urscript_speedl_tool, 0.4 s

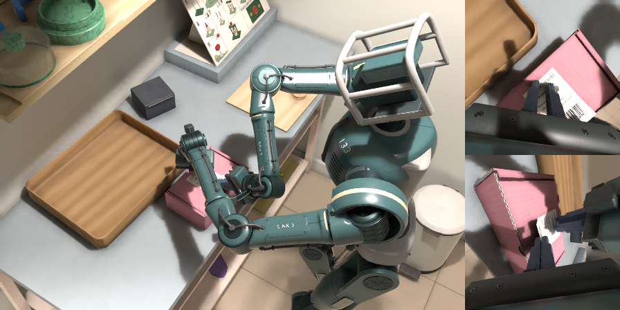R -16 1341 983, -67 57 47, -47 -82 33, 0. L -92 1348 1035, 0 96 28, 100 1 -1, 14. Base. Camera 2290, 1 77 63, 100 -1 0

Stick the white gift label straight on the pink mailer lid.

speedl(in_tool([-0.001, 0.010, -0.001, 0.00, 0.00, 0.00]), a=5) # right
rq_move(223) # right
speedl(in_tool([-0.001, 0.000, 0.005, 0.00, 0.00, 0.00]), a=5) # left
rq_move(221) # left
set_base([0.000, 0.000, 0.000])
